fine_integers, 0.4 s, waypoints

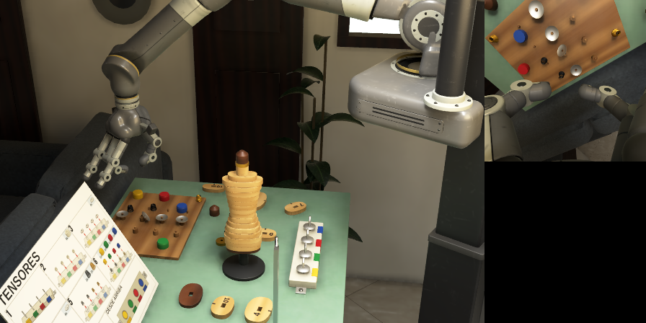R 699 290 164, -1 0 -100, 14 99 0, 36, tips 0 -31 158, 30 122 159, 0 28 160, -30 123 159. Base. Camera -520 1336 981, 56 -69 -45, -78 -63 -1
69873,29010,16431,-2182,-31263,-4,3614,0,-3105,15792,3034,12215,15929,0,2839,15984,-3035,12275,15880,0,0,0

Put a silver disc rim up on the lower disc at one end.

73094,31754,15678,-4537,-31069,-12,3637,0,-3071,15802,3034,12571,15576,0,2817,15974,-3034,12493,15671,-19,1,1
